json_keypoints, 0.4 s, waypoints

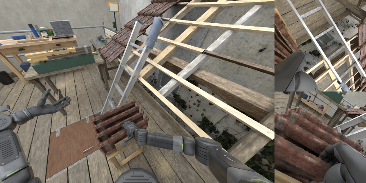R 401 86 710, 10 23 -97, 85 48 21, 49, tips 15 15 124, 21 79 125, 4 79 125, -12 80 122, -28 81 109. L 473 463 1028, 73 -54 42, -41 14 90, 96, tips 15 12 123, 21 -106 124, 4 -106 125, -13 -107 122, -28 -104 102. Base. Head 0 40. Camera 89 6 1399, 74 0 -67, 0 -100 0
{"right": {"points": [388.6, 58.3, 826.2, 371.8, 68.9, 702.9, 430.5, 102.3, 717.1], "thumb": [15.0, 14.7, 124.1], "index": [21.0, 78.9, 125.2], "middle": [4.1, 78.7, 125.1], "ring": [-12.4, 79.6, 121.7], "little": [-27.5, 81.3, 109.4]}, "left": {"points": [386.0, 527.5, 977.1, 449.2, 470.8, 1079.8, 497.3, 454.3, 975.5], "thumb": [15.0, 12.0, 123.1], "index": [21.1, -105.6, 124.2], "middle": [4.0, -106.2, 125.3], "ring": [-12.6, -106.9, 121.5], "little": [-28.2, -104.4, 102.2]}, "base": [0.0, 0.0, 0.000], "head": [0.000, 0.699]}

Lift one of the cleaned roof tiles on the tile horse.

{"right": {"points": [388.4, 57.9, 795.5, 372.0, 68.6, 672.2, 430.5, 101.8, 686.5], "thumb": [15.2, 14.8, 124.2], "index": [21.0, 79.3, 125.5], "middle": [4.1, 78.6, 125.1], "ring": [-12.4, 80.0, 121.7], "little": [-27.4, 81.1, 109.4]}, "left": {"points": [385.6, 528.7, 977.9, 449.0, 471.2, 1080.2, 496.3, 454.5, 975.6]}, "base": [-0.3, -0.4, 0.000]}
